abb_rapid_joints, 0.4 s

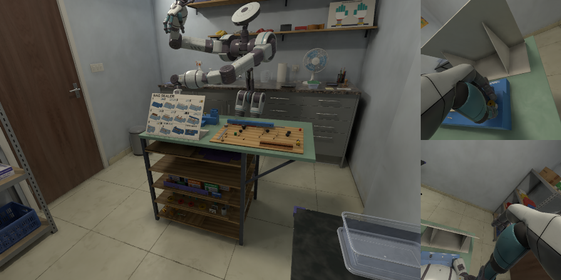R joints 114 47 -57 104 -104 107 -131, 650 -221 1495, 0 0 -100, 100 0 0, 119, tips 21 -14 152, 30 130 154, 6 130 155. L joints 81 -9 -89 65 38 -106 117, 691 -240 909, -4 4 -100, -70 -72 0, 13, tips 21 -44 154, 34 -78 155, 9 -78 155. Torso joints 542. Base. Camera 1834 1044 1395, -70 -58 -41, -63 78 -4
T_ROB_R: MoveAbsJ [113.8,47.3,-56.7,104.0,-104.2,106.6,-130.6], vmax, fine, tool0;
T_ROB_R: g_MoveTo 119.0;
T_ROB_R: Set_thumb [21.3,-13.6,151.9];
T_ROB_R: Set_index [30.0,129.6,153.6];
T_ROB_R: Set_middle [5.7,130.3,154.5];
T_ROB_L: MoveAbsJ [81.1,-9.3,-89.1,65.2,37.7,-106.4,116.8], vmax, fine, tool0;
T_ROB_L: g_MoveTo 13.4;
T_ROB_L: Set_thumb [21.4,-44.0,154.0];
T_ROB_L: Set_index [33.6,-77.9,154.7];
T_ROB_L: Set_middle [9.2,-77.7,154.9];
Set_torso [542.1];
Set_base [0.0,0.0,0.0];

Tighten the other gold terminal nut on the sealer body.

T_ROB_R: MoveAbsJ [113.8,47.2,-56.8,104.0,-104.2,106.6,-130.5], vmax, fine, tool0;
T_ROB_R: Set_thumb [21.2,-13.5,151.9];
T_ROB_L: MoveAbsJ [81.3,-8.6,-89.5,66.4,37.4,-105.4,115.3], vmax, fine, tool0;
T_ROB_L: g_MoveTo 0.0;
T_ROB_L: Set_thumb [25.3,-74.8,140.4];
T_ROB_L: Set_index [31.6,-62.0,149.0];
T_ROB_L: Set_middle [8.2,-60.4,146.9];
